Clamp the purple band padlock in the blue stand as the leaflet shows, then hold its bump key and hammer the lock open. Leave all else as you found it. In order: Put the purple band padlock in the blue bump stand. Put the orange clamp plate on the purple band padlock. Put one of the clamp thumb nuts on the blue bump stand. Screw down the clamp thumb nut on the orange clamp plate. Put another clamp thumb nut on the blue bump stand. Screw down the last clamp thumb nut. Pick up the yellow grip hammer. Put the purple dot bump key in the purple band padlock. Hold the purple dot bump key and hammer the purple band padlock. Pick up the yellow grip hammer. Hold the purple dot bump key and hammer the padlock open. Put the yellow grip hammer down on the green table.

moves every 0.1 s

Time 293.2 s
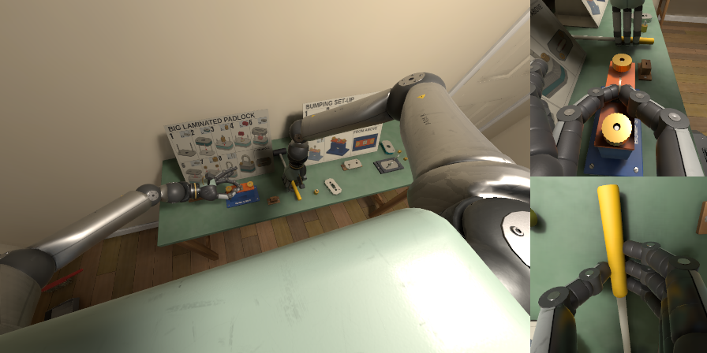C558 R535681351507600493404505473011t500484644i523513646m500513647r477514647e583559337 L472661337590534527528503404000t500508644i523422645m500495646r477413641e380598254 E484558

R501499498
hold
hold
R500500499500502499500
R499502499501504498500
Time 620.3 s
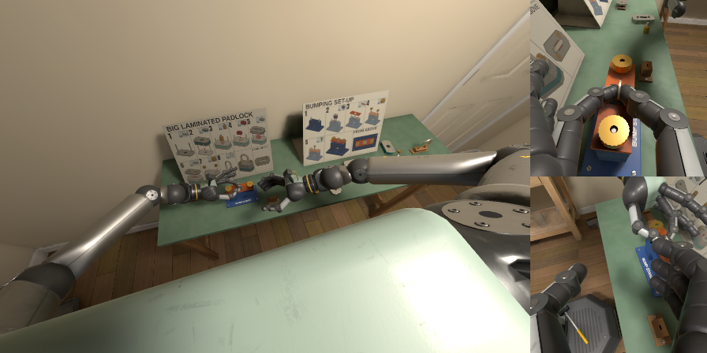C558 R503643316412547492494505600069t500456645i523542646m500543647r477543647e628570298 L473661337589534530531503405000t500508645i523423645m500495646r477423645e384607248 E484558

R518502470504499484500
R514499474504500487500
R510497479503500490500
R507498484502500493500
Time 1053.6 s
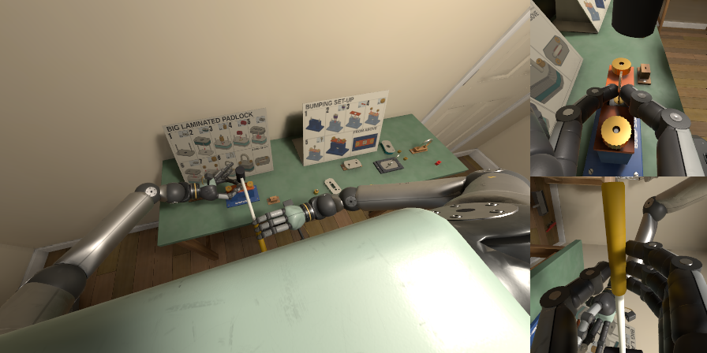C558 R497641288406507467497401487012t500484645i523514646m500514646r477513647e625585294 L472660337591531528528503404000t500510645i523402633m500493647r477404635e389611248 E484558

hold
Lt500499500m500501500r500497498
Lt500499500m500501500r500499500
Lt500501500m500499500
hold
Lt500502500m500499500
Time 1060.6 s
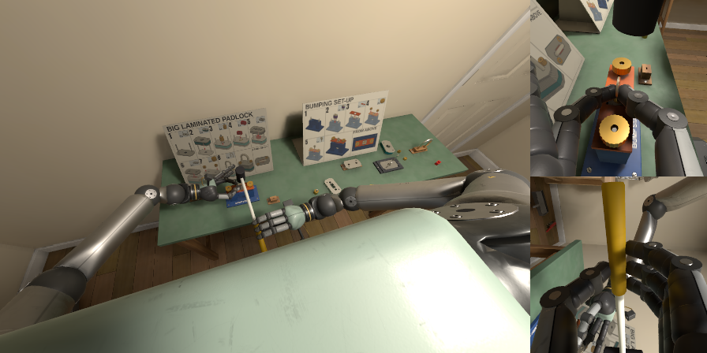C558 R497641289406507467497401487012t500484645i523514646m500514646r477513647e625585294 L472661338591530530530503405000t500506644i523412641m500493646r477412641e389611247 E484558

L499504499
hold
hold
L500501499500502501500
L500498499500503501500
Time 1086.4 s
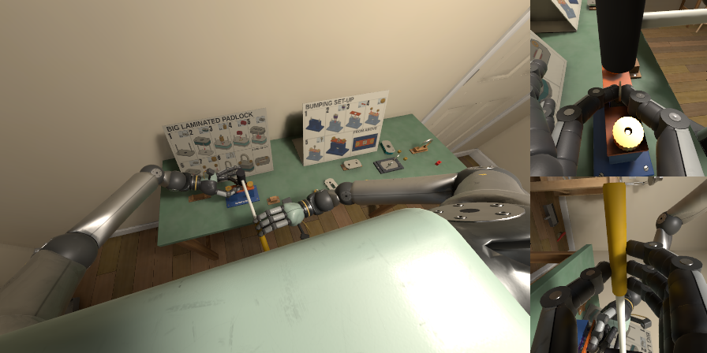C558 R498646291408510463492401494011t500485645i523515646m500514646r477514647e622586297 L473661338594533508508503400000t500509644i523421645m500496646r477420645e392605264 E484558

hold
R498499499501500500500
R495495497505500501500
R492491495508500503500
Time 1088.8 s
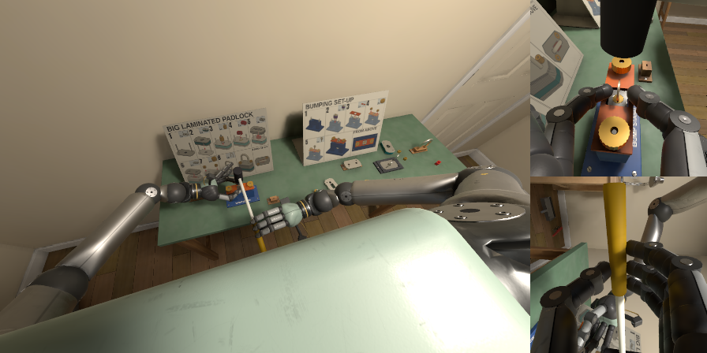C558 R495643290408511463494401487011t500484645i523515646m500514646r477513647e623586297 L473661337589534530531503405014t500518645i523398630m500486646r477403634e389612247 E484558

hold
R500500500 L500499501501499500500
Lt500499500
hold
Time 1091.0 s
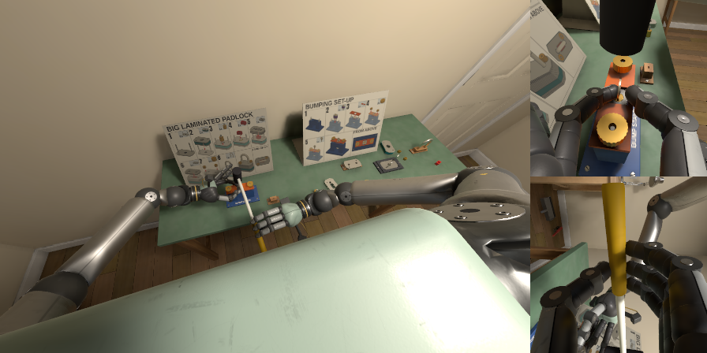C558 R495643290408511463494401487011t500484645i523514645m500514646r477513647e622586297 L472662337590531532533503406004t500516644i523403634m500494646r477407637e389613244 E484558

Li500507505r500503502
Li500507505
Li500506504r500500499
Li500506503
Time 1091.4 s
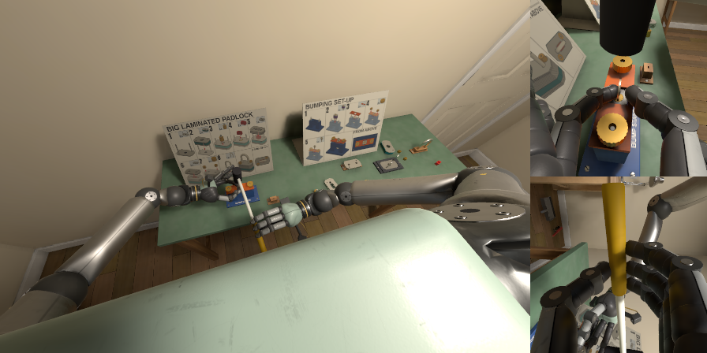C558 R495643290408511463494401487011t500484645i523514645m500514646r477513647e622586297 L472662337590531532533503406004t500516644i523411640m500494646r477414642e389613245 E484558

Li500504503m500530481r500498498
Li500505502
hold
Ri500488496 Li500501500
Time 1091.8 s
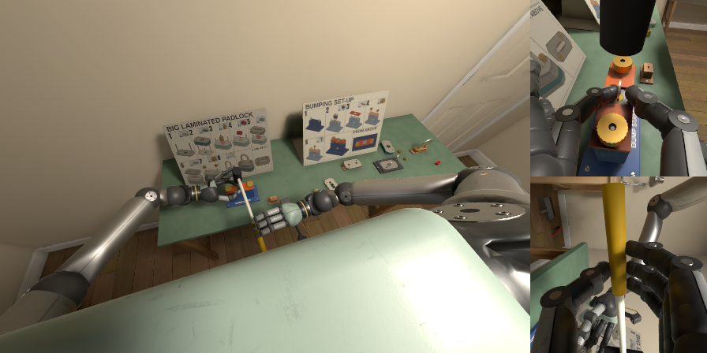C558 R495643290408511463494401487011t500484645i523514645m500514646r477513647e622586297 L472662337590531532533503406004t500516644i523417643m500494646r477416643e389613245 E484558

Li500504502
Li500505502
Lt500478489i500504502
Li500503501r500495497
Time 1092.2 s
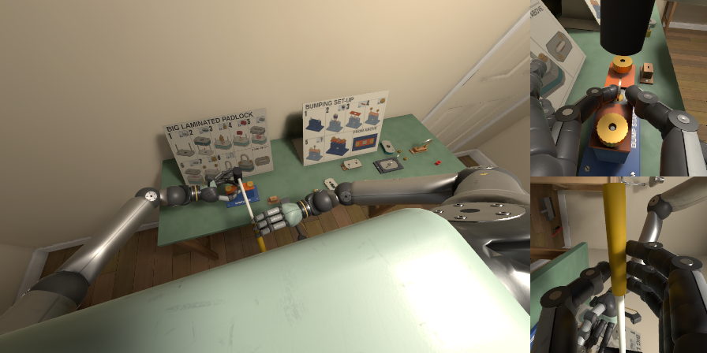C558 R495643290408511463494401487011t500484645i523515646m500514646r477513647e622586297 L472662337590531532533503406004t500516644i523421645m500494646r477416643e389613245 E484558

hold
Li500501500
hold
hold
hold
hold
hold
hold
hold
hold
hold
Lm500529482
hold
hold
hold
hold
hold
Lt500477489
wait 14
Rt500522490i500488495m500487495
hold
hold
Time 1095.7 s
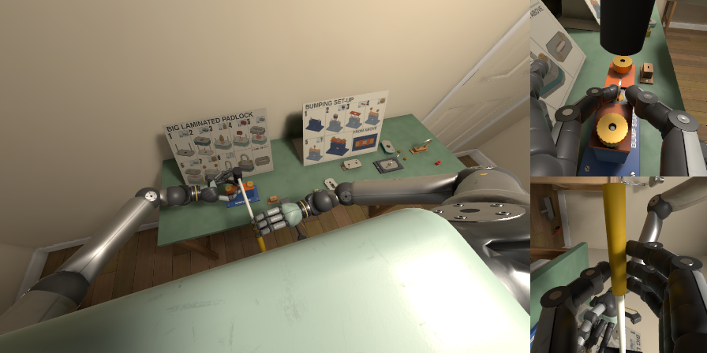C558 R495643290408511463494401487011t500484645i523515646m500514646r477513647e622586297 L472662337590531532533503406004t500516644i523423645m500494646r477412641e389613245 E484558

hold
hold
hold
hold
Lm500528483
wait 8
Lt500477488
hold
hold
L499498499501501500500
L499497499501502500500
L498496500500502500500
hold
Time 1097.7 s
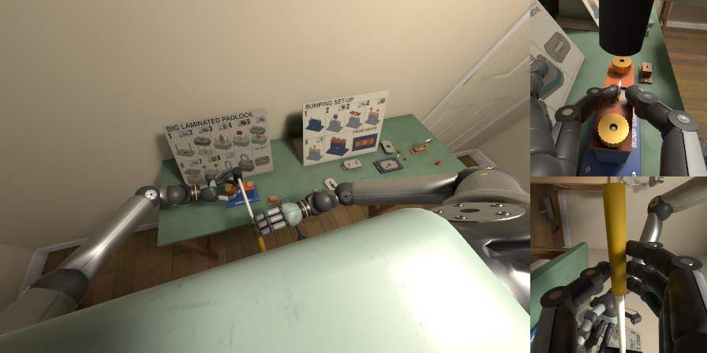C558 R495643290408511463494401487011t500484645i523515646m500514646r477513647e622586297 L472661337590531530530502405004t500516644i523423645m500494646r477412641e389612246 E484558

L499496499
Lt500478489m500530480
Lt500478490
hold
hold
Lt500478489
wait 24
L499495499
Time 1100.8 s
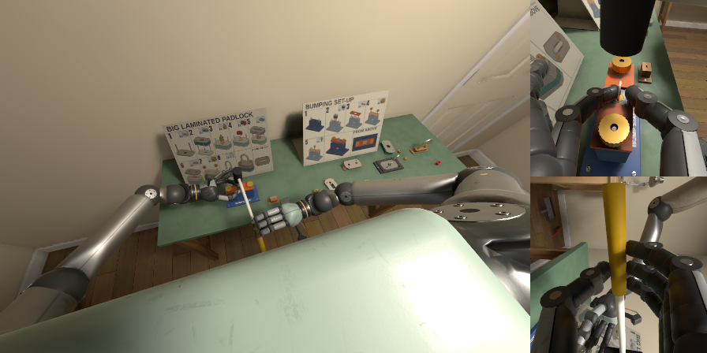C558 R495643290408511463494401487011t500484645i523515646m500514646r477513647e622586297 L472661337590532529530502405003t500516645i523423645m500495646r477412641e389612246 E484558

hold
Lm500530480
Lt500483492
hold
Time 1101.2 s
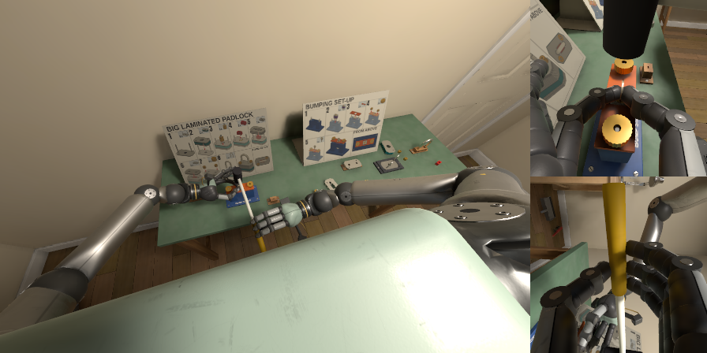C558 R495643290408511463494401487011t500484645i523515646m500514646r477513647e623586296 L472661337590531530531503405000t500511642i523423645m500497644r477412641e389612246 E484558

Lm500528481
Lt500486493m500526484
L500498497t500489495m500521487
L500500497t500491496m500518490
Lt500493497m500516491
L501500497500501500500t500494498m500514493
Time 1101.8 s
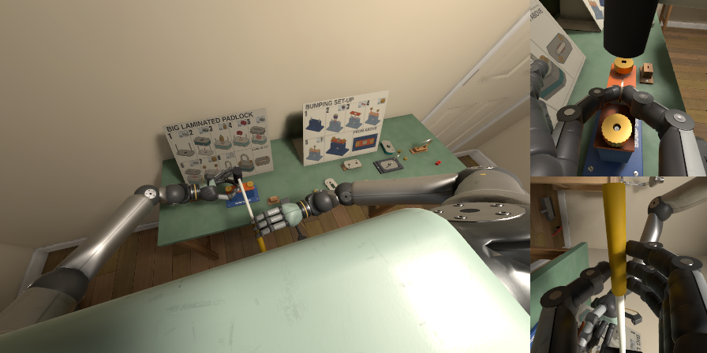C558 R495643290408511463494401487011t500484645i523515646m500514646r477513647e622586297 L472661338590531530531503405000t500511643i523423645m500497645r477412641e389612246 E484558

Lt500495498m500513493
Lm500512494
L501500497500501500500t500496498
L501500498500506500500m500511494
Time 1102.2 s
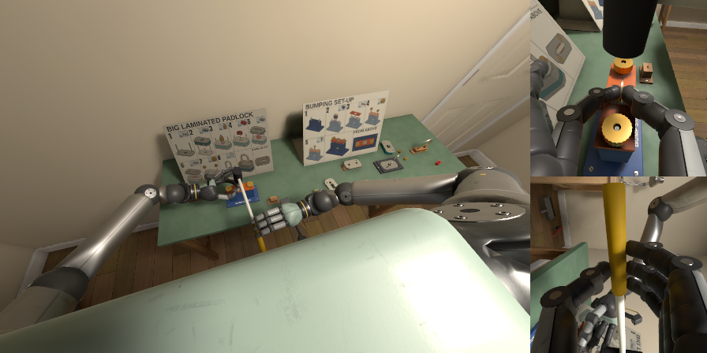C558 R495643290408511463494401487011t500484645i523515646m500514646r477513647e623586297 L472661338590531529530503405000t500511643i523423645m500496645r477412641e389612246 E484558

L501500499500512500500m500511495
L501500500500514500500
L500500500500513500500
L500499499499509500500
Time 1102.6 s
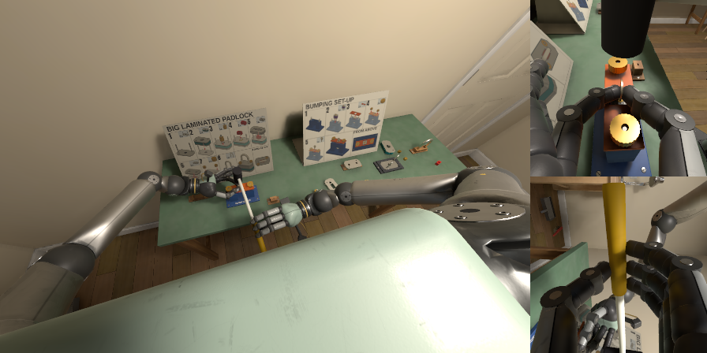C558 R495643290408511463494401487011t500484645i523515646m500514646r477513647e623586297 L472661338594531513512504401000t500511643i523423645m500496645r477412641e391607260 E484558

hold
hold
hold
Lt500497499m500508496
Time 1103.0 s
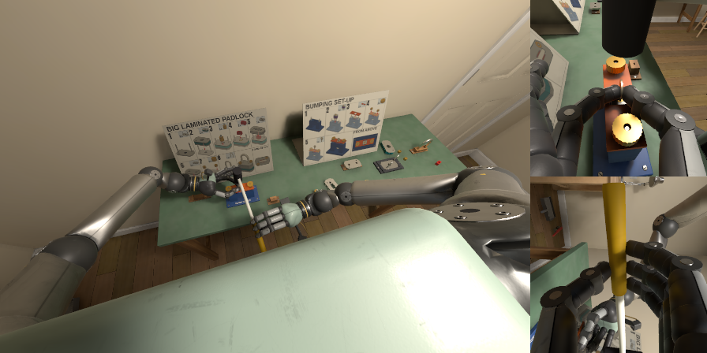C558 R495643290408511463494401487011t500484645i523515646m500514646r477513647e623586297 L472661338595531510509503400000t500512643i523423645m500496645r477412641e392606262 E484558

Lt500499500m500503499
Lt500501500m500500499
Lm500499500
Lt500501500
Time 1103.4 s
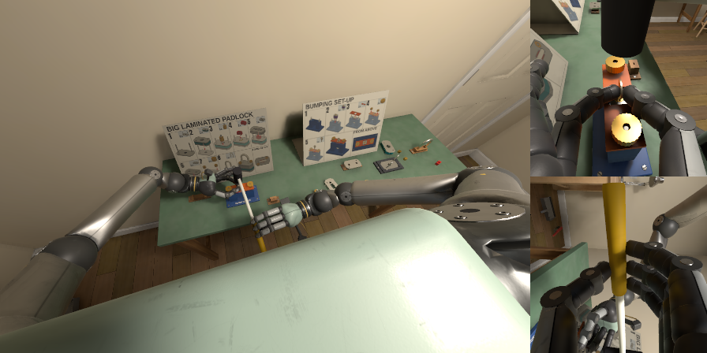C558 R495643290408511463494401487011t500484645i523515646m500514646r477513647e623586297 L472661338595531510509503400001t500513644i523423645m500494646r477412641e392606262 E484558

Lt500501500m500500499
Lt500503500i500498499m500498500r500499499
Lt500502500m500498500
Lt500501500m500498500
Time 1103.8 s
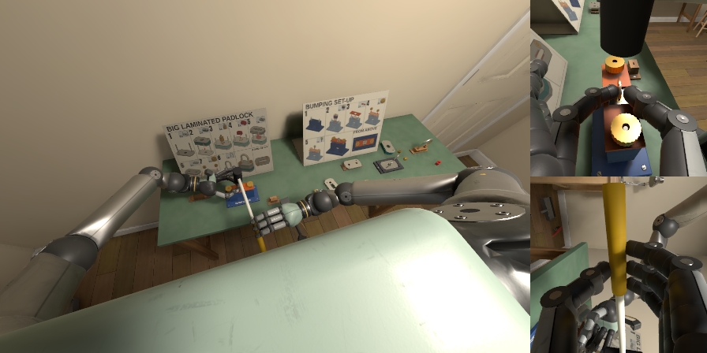C558 R495643290408511463494401487011t500484645i523515646m500514646r477513647e623586297 L472661338595531510509503400004t500515644i523422644m500492646r477413641e392606262 E484558

Lt500499500
L500499499501499500500i500491496m500496500r500492494
L501499498501493500500t500500501i500484491m500495501
Ri500489496 L500500496500487500500t500501501r500486490
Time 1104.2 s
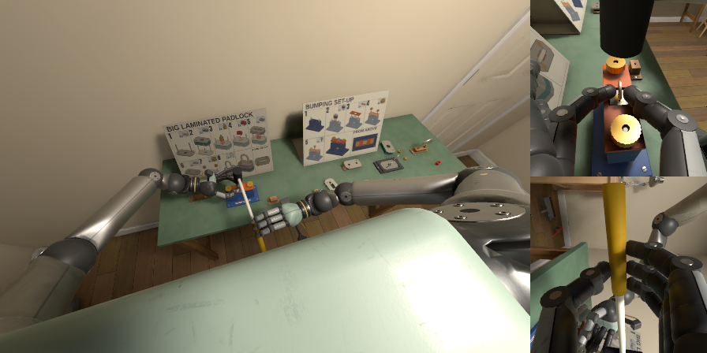C558 R495643290408511463494401487011t500484645i523515646m500514646r477513647e622586296 L472661337594531514513503401007t500514644i523413640m500489646r477413641e391607259 E484558

L500499495500484500500i500487491m500497501r500489492
L499498496500485500500t500501501i500491493e494512464
L499499497500490499500r500496496e496506478
Li500496497r500496496
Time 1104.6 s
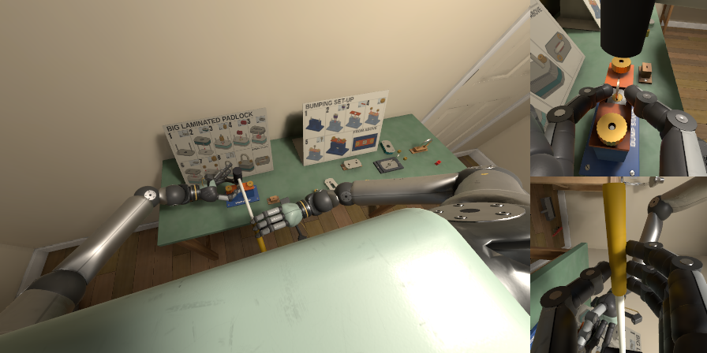C558 R495643290408511463494401487011t500484645i523515646m500514646r477513647e623586297 L472661337590531532533503405011t500515645i523400631m500486647r477402634e389612245 E484558

L500499501501499500500
Lr500494495
hold
Lr500494494
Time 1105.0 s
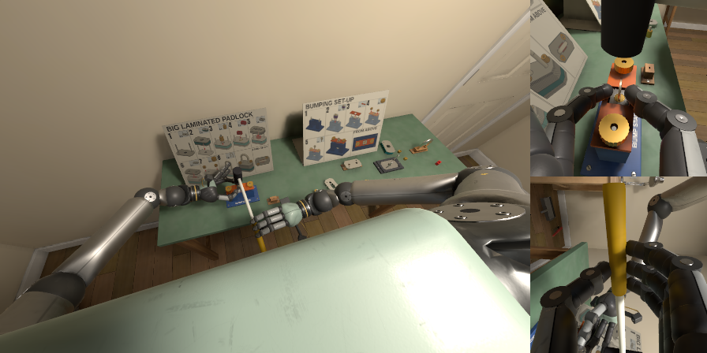C558 R495643290408511463494401487011t500484645i523515646m500514646r477513647e622586297 L472661337589531533533503406011t500515645i523398630m500486647r477400632e389612244 E484558

L500499498r500497497
L500499498
L500499498i500500499r500498498
hold
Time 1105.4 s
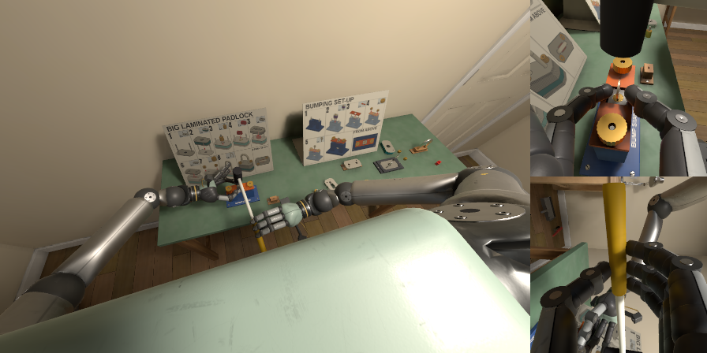C558 R495643290408511463494401487011t500484645i523515646m500514646r477513647e623586297 L472661337589531533533503406011t500515645i523398630m500486647r477400631e389612244 E484558

Li500499499
hold
Li500497498
L501499499500500501500i500497497
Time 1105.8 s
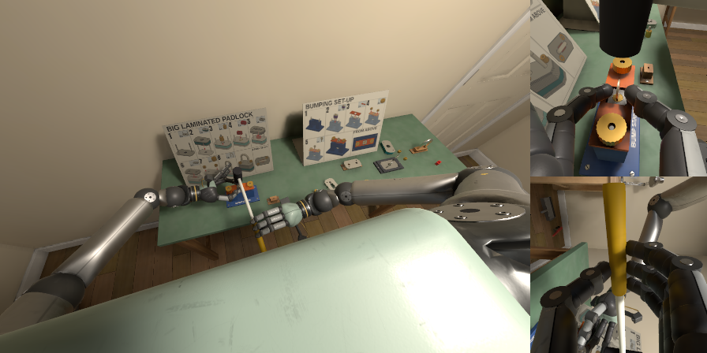C558 R495643290408511463494401487011t500484645i523515646m500514646r477513647e623586297 L472661337589531533533503406011t500515645i523399631m500486647r477400632e389612244 E484558

L502500500499501502500i500498498
L502500500499501503500
L501499500
hold
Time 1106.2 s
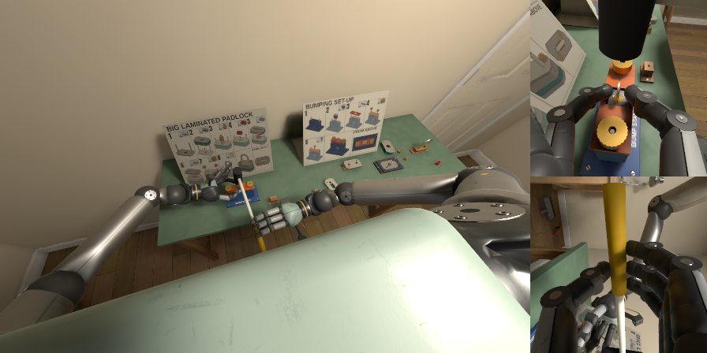C558 R495643290408511463494401487011t500484645i523515646m500514646r477513647e623586297 L473661337589534532532503405011t500516645i523397629m500486647r477400632e389612245 E484558

Lt500501500
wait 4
L500499500
hold
hold
hold
L500499498
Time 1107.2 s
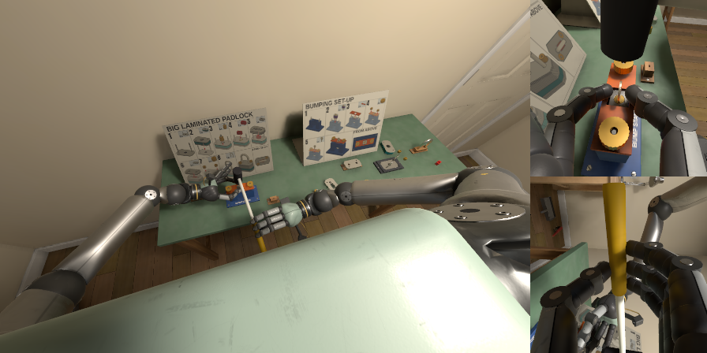C558 R495643290408511463494401487011t500484645i523515646m500514646r477513647e623586297 L473661337589534532532503405012t500516645i523397629m500486647r477400632e389612245 E484558

hold
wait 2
Lt500496500m500504500
Lt500495500m500505500
Lt500495500m500505500
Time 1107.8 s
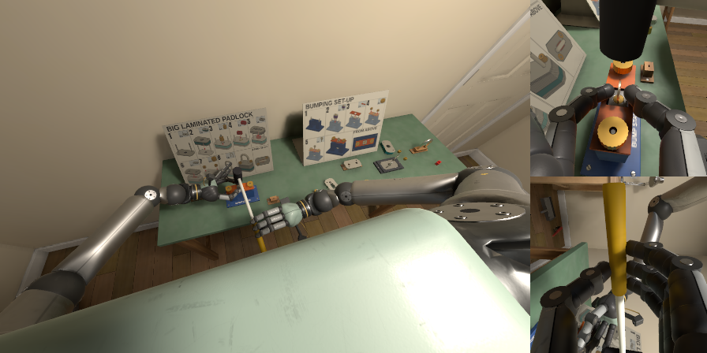C558 R495643290408511463494401487011t500484645i523515646m500514646r477513647e623586297 L473661337589534532532503405007t500514645i523397629m500489647r477400632e389612245 E484558

Lt500495500m500505500
Lt500495500m500505500
Lt500495500m500505500
Lt500496498i500501501m500507497
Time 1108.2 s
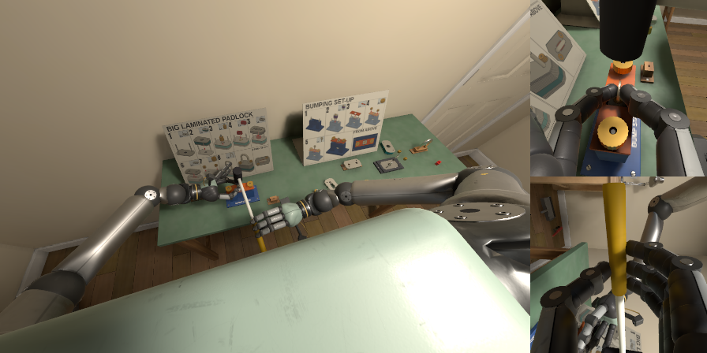C558 R495643290408511463494401487011t500484645i523515646m500514646r477513647e623586297 L473661337589534532532503405000t500510645i523397629m500493648r477400632e389612245 E484558

Lt500488494i500505504m500520489r500501500
Lt500481489i500506505m500530480r500503503
Lt500479487i500506505m500532478r500505504
Lt500478488i500506505m500532479r500505504
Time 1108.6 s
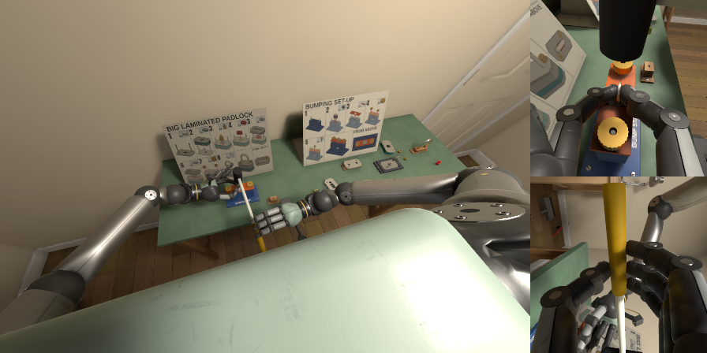C558 R495643290408511463494401487011t500484645i523515646m500514646r477513647e622586297 L473661337589534532532503405000t500508644i523403634m500495646r477404635e389612245 E484558

Lt500479488i500506505r500505504
Li500507505r500505503
Li500506504
Lr500503502
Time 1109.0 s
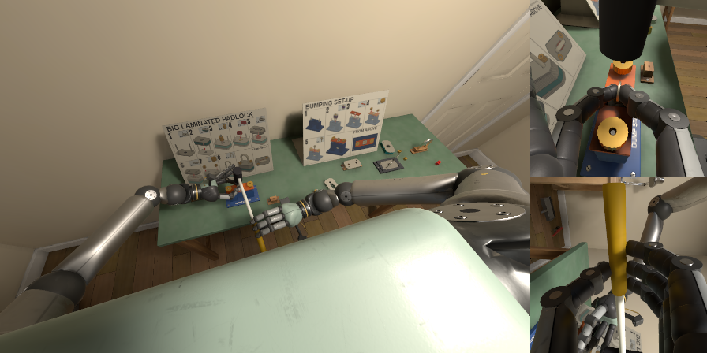C558 R495643290408511463494401487011t500484645i523515646m500514646r477513647e622586297 L473661337589534532532503405000t500508644i523411640m500495646r477411640e389612245 E484558

L499499498i500504502r500505503
hold
Li500504502r500503502
Li500505502r500503501
hold
Li500505502
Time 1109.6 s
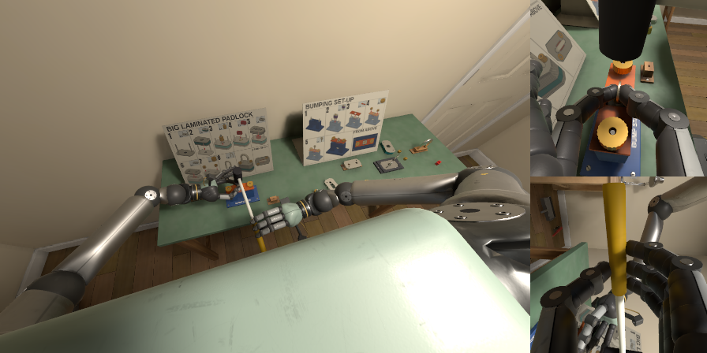C558 R495643290408511463494401487011t500484645i523515646m500514646r477513647e622586297 L473661337589534532532504405000t500508644i523418643m500495646r477417643e389612245 E484558

L499497499500502500500i500504502r500503501
L498495499500503500500r500504502
hold
hold
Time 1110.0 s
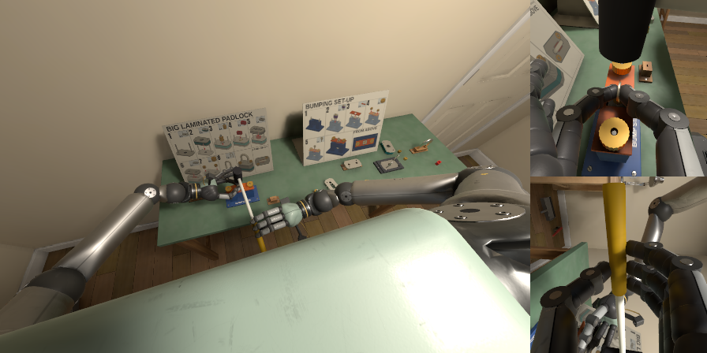C558 R495643290408511463494401487011t500484645i523515646m500514646r477513647e622586296 L473660337589534529530503405000t500508644i523422645m500495646r477421645e388611246 E484558

hold
L499496498
hold
L499496499
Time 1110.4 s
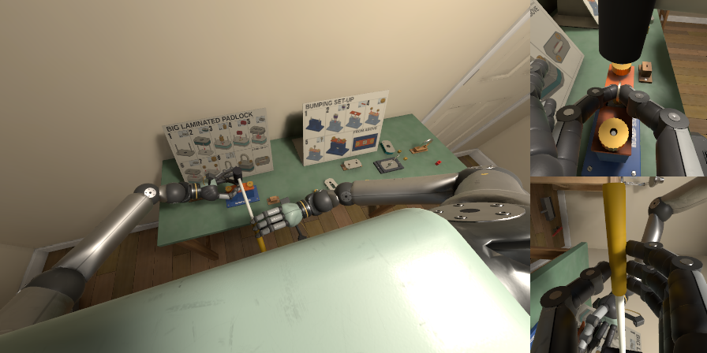C558 R495643290408511463494401487011t500484645i523515646m500514646r477513647e623586297 L473660337589534529530503405000t500508644i523422645m500494646r477422645e388611246 E484558

hold
hold
hold
Lt500484492m500526485r500501500
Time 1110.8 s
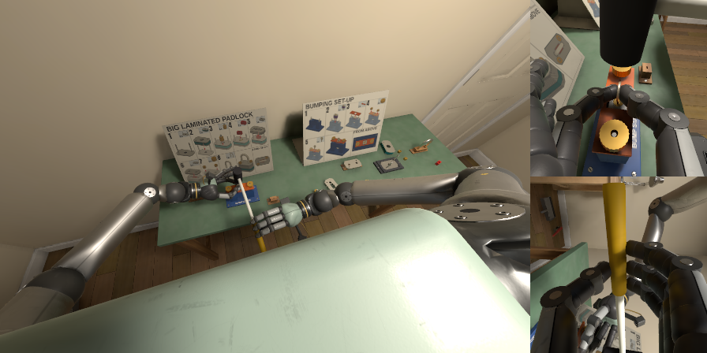C558 R495643290408511463494401487011t500484645i523515646m500514646r477513647e623586297 L473659337589534529530504405000t500508644i523422645m500495646r477422645e388611246 E484558

Lt500495498m500509496r500501500
Lt500501500m500500501r500499500
Lm500499500r500499500
Lt500500499
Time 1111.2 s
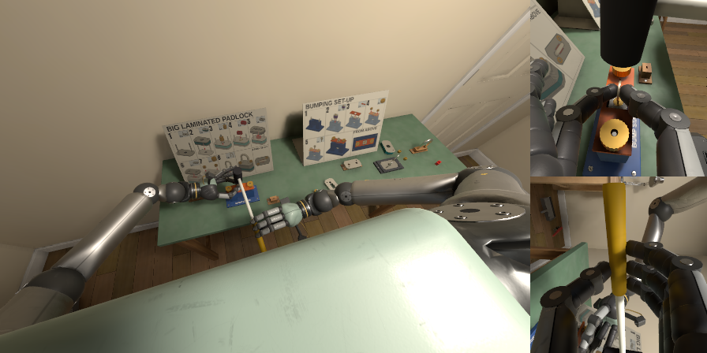C558 R495643290408511463494401487011t500484645i523515646m500514646r477513647e623586297 L473659337589534529530503405000t500510645i523422645m500493647r477421645e388611246 E484558

Lt500500499m500500499
Lt500503499m500498499
Lt500507500i500492496m500493499r500492496
Lt500507500i500486492r500486492
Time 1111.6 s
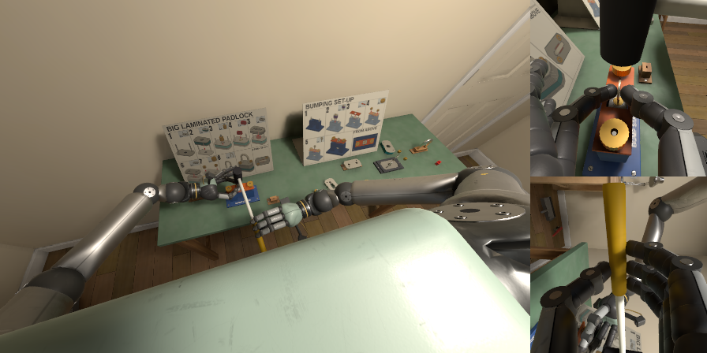C558 R495643290408511463494401487011t500484645i523515646m500514646r477513647e622586297 L473660337589534529530503405004t500512644i523421645m500490646r477420644e388611246 E484558

Lt500504501i500484490r500483489
Li500487491m500498501r500485489
L500500498500499500500i500490493r500489492
L500501498500497500500i500493495
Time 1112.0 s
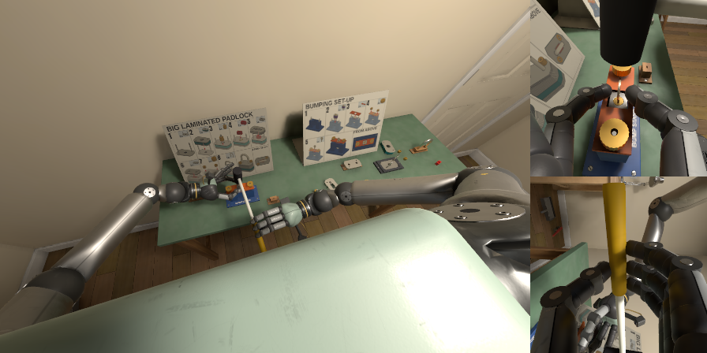C558 R495643290408511463494401487011t500484645i523515646m500514646r477513647e623586297 L473660337589534530531503405013t500516645i523404634m500485647r477401632e388611246 E484558

Li500495496r500497497
Li500496497r500499499
hold
Lr500499499
hold
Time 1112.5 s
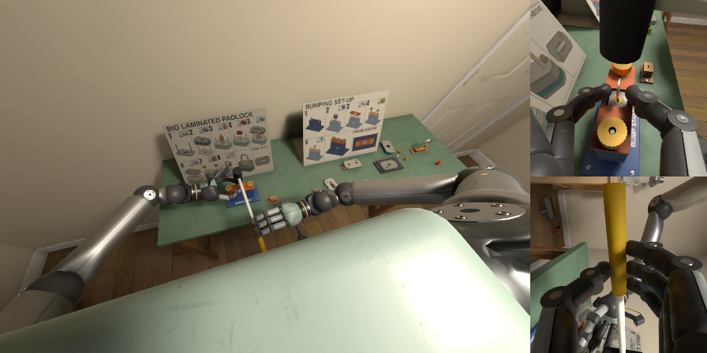C558 R495643290408511463494401487011t500484645i523515646m500514646r477513647e623586297 L473660337588534532533503405013t500516645i523397629m500485647r477398629e388612245 E484558

hold
hold
L501499499
hold
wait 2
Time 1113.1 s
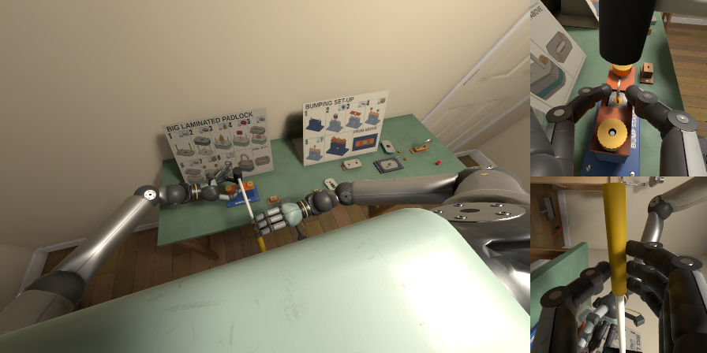C558 R495643290408511463494401487011t500484645i523515646m500514646r477513647e623586297 L473660337589534532532503405013t500516645i523397629m500485647r477398629e388612245 E484558

L499501499501499498500
L497503499501499496500
L498502498501500497500
hold
